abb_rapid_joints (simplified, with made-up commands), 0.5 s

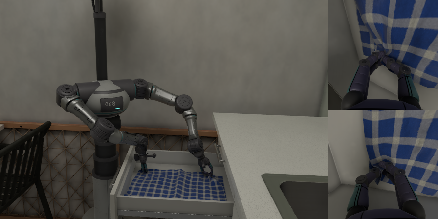R joints 57 -22 59 70 -116 -54 133, 154 155 640, -5 20 -98, 89 -44 -13, 0, tips 0 -5 96, 8 -2 97, -8 0 97. L joints 67 56 59 70 50 39 -77, 344 422 644, 26 39 -88, -55 -69 -47, 0, tips 0 4 96, 8 -2 98, -8 -2 97. Torso joints 255. Camera 1380 -451 1382, -83 48 -29, 49 87 2
T_ROB_R: MoveAbsJ [57.3,-21.7,59.1,70.2,-115.5,-53.7,132.9], v10, fine, tool0;
T_ROB_R: g_MoveTo 0.0;
T_ROB_R: Set_thumb [0.0,-4.9,96.3];
T_ROB_R: Set_index [7.6,-1.7,96.7];
T_ROB_R: Set_middle [-7.6,-0.3,97.2];
T_ROB_L: MoveAbsJ [67.5,55.7,59.1,70.2,49.9,39.4,-76.6], v10, fine, tool0;
T_ROB_L: g_MoveTo 0.0;
T_ROB_L: Set_thumb [0.0,4.0,95.7];
T_ROB_L: Set_index [7.6,-2.5,97.8];
T_ROB_L: Set_middle [-7.6,-1.9,96.6];
Set_torso [255.5];

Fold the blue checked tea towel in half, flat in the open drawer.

T_ROB_R: MoveAbsJ [54.9,-21.1,60.4,68.7,-117.4,-54.5,131.3], v20, fine, tool0;
T_ROB_R: Set_thumb [0.0,14.3,84.3];
T_ROB_R: Set_index [7.6,-15.7,87.6];
T_ROB_R: Set_middle [-7.6,-15.5,88.2];
T_ROB_L: MoveAbsJ [67.5,55.7,59.1,70.0,50.0,39.3,-76.8], v10, fine, tool0;
T_ROB_L: Set_thumb [0.0,-13.2,85.1];
T_ROB_L: Set_index [7.6,12.9,88.9];
T_ROB_L: Set_middle [-7.6,11.5,89.2];
